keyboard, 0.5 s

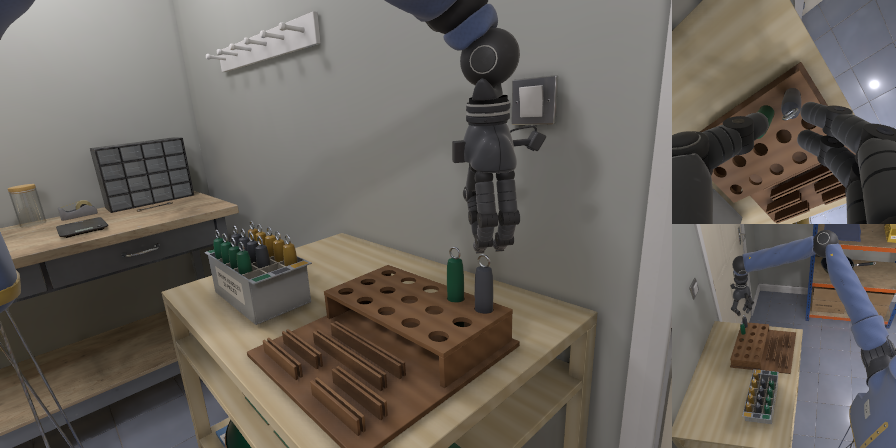R 218 227 637, 1 100 8, -2 8 -100, 30, tips 0 -27 176, 15 25 178, -15 25 178. Base. Camera 432, -3 28 96, 100 10 0

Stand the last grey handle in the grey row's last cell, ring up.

> a2 f25 s1
